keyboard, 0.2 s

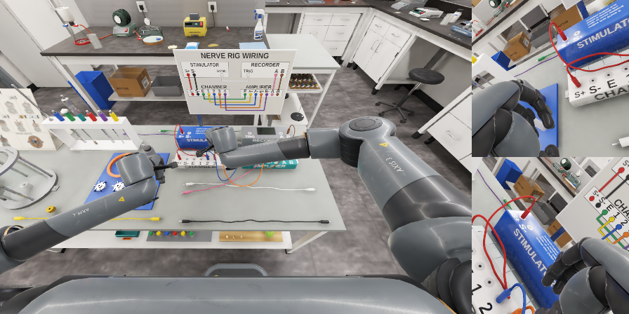R -96 538 479, -1 98 18, -40 -17 90, 28, tips 17 25 123, 26 69 124, 6 69 124, -13 41 66. L -288 549 340, 1 100 -1, 41 -1 -91, 10, tips 17 -28 108, 25 -64 109, 6 -44 75, -13 -40 67. Base. Head 0 52. Camera 664, 0 79 62, 100 0 0

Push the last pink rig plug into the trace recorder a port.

R> d15 r16 s22 e2 j6 x1 L> d18 f12 s6 q2 x1
